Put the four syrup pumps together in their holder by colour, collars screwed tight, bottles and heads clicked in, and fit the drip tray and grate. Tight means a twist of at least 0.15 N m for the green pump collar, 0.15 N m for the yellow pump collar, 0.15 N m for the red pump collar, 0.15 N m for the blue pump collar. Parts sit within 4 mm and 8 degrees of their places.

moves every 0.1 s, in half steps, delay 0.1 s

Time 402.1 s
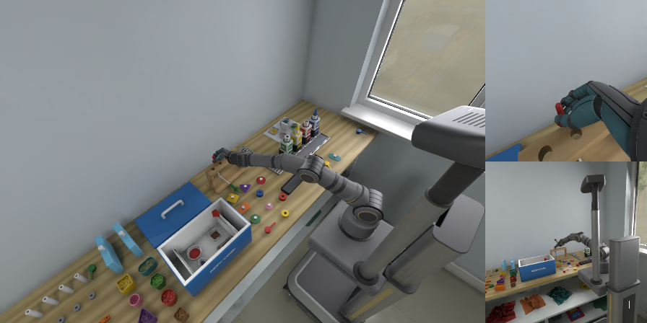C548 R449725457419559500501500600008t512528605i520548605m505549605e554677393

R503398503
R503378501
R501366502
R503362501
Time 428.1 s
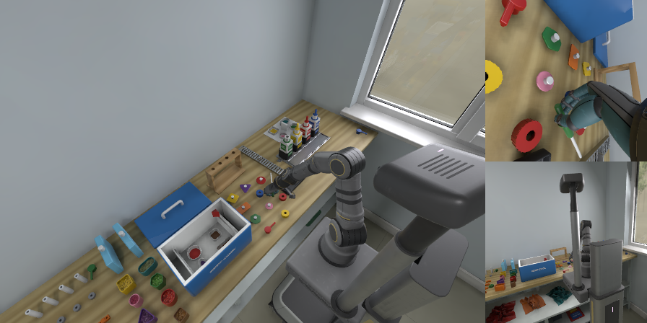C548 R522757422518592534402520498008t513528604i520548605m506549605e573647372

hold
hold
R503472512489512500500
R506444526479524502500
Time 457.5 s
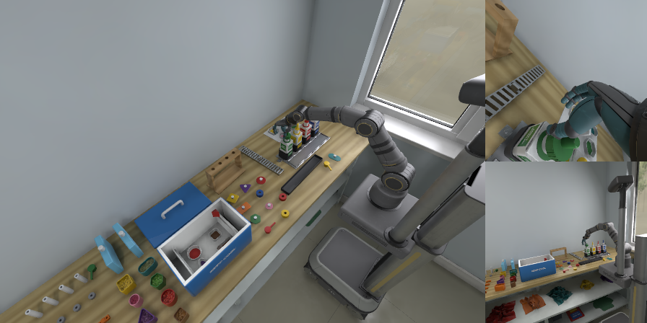C548 R537725500500600500430500572045t518508605i520566605m505566606e615658433

R554502537500500500500t490504499
R562502505t489498500
R557502475t490491501
R530502451t495489501
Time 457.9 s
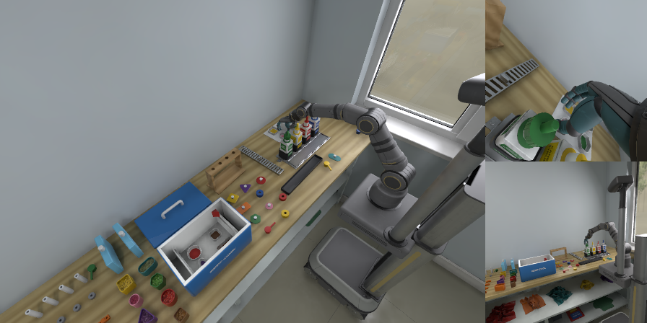C548 R545726505500600500431500572034t509519603i520566605m505566606e618658436

R504500445t499490500
R473500455t502493500
R455500473t504496500
R448502504t505499501
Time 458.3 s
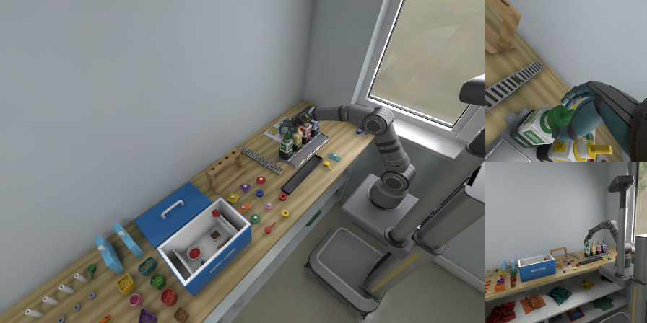C548 R545726496500600500431500572047t506507604i520566605m505566606e621653430

R453502528t506503501
R474502549t504506501
R500502558t501509500
R532502552t498510500
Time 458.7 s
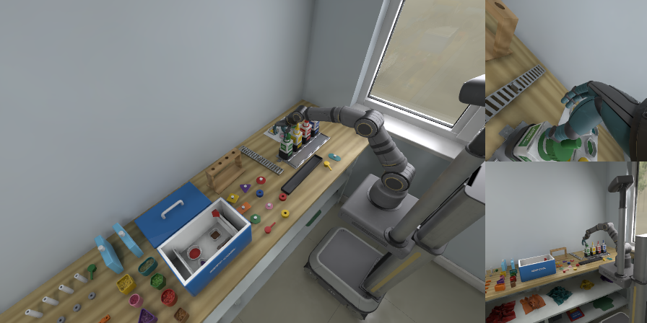C548 R537726500500600500431500572049t517504605i520566605m505566606e615658433

R554502537t492508500
R564504509t490501500
R558506479t488493500
R532506451t492488500
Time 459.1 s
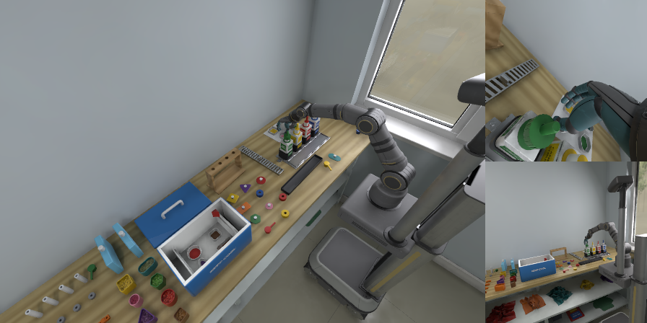C548 R545726505500600500431500572030t512523603i520566605m505566606e618658436

R505504442t497487501
R474502450t501489501
R453500469t505493501
R446500500t506497501
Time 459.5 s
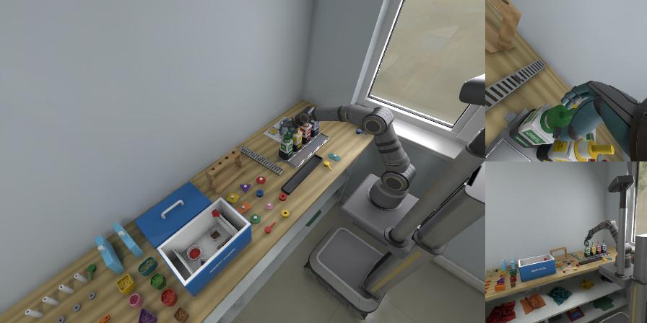C548 R545727496500600500431500572046t505507604i520566605m505566606e621654430

R450500526t507501501
R473502552t505505500
R499502563t502508500
R534502564t498509500
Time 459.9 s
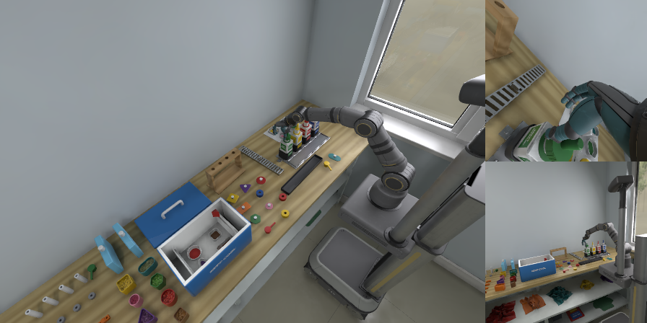C548 R537727500500600500431500572049t517504604i520566605m505566606e615659433

R561502551t493507500
R572502512t491502500
R560502467t492497500
R527500439t496497500m500501500
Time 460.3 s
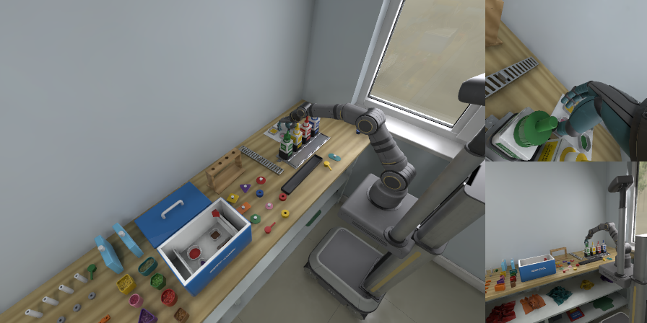C548 R546727506500600500431500572039t513514604i520566605m505566606e618659437

R498500436t499498500
R467500451t502498500
R449500469t505499501
R444500494
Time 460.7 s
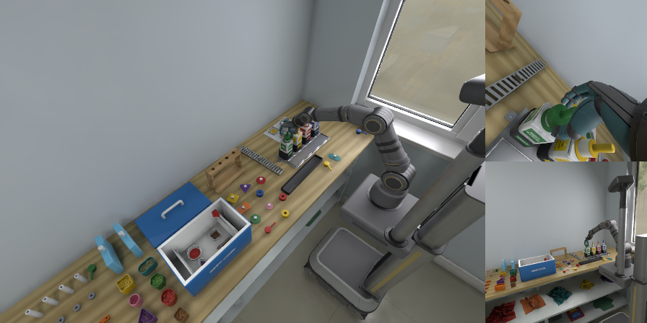C548 R545727496500600500431500572045t508509604i520566605m505567606e621653430

R452500510t505504500
R481500497t503505500
R512500476
R545498482t499502500
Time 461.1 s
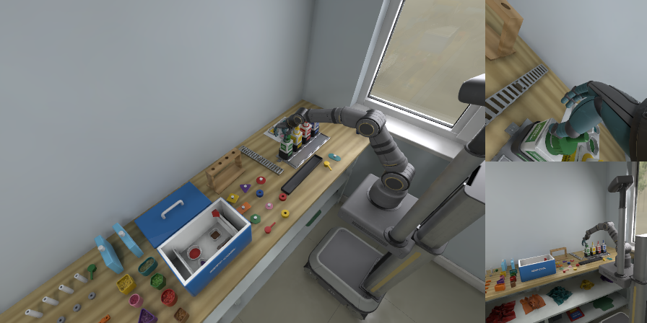C548 R538727496500600500431500572042t514511605i520566605m505567606e616657431

R561498506t498500500i500501500
R551498519
hold
hold
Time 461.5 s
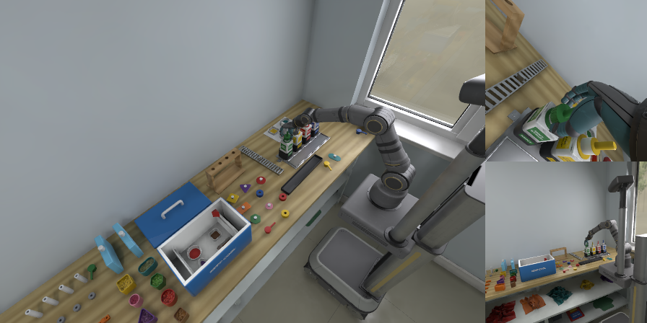C548 R547727495500600500431500572042t513512605i520566605m505567606e621652429

hold
R501502502t500503500i500497500m500496500
Rt500505500i500495500m500494500
hold
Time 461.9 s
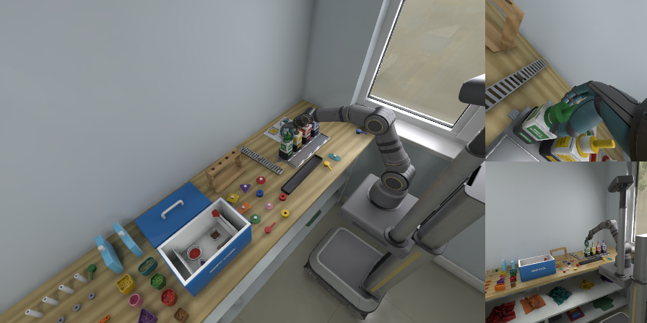C548 R547727496500600500431500572040t513513605i520565605m505565606e622652429

R500502500500506500500t500505500i500495500m500494500
R502502499500538500500t500499500i500495500m500499499
R502502499499574498500t500499500i500498500
R502500499500602500500t501508498i500497499m500495498
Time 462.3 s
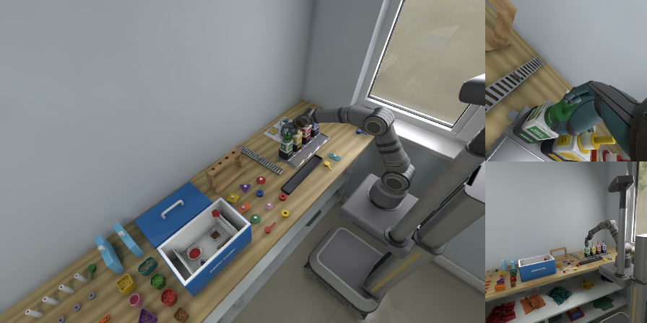C548 R547728496500600499440500580034t512515605i520561606m505562606e620652428

R503498501502612499500t501516497i499493499m500490498
R503496503502616499500t502521495i499490498m499487497
R503496501502608499500
R502498499504576499500t501520495i498490497
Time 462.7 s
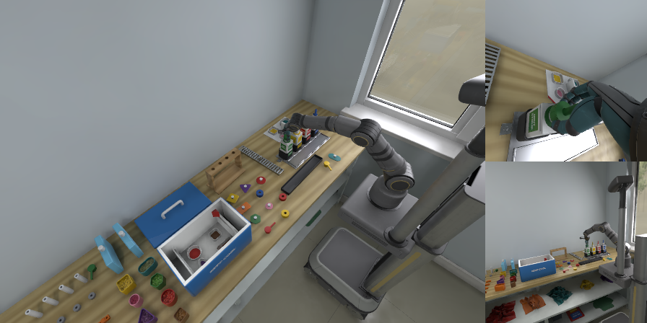C548 R547728496500600499502501600031t513518604i521560605m505561606e607658419

Rm500488496
R504498500502514499500t505520495
R506496500500504500500t507520495i498491498
hold
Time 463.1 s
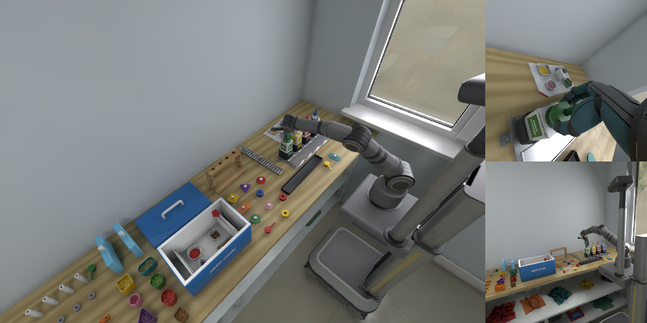C548 R547728496500600501527499596030t509518604i521560605m506561606e601665418

R504496500498504501500
R504498500498522501500
R504498500500538500500t508520495
R504498500500534500500
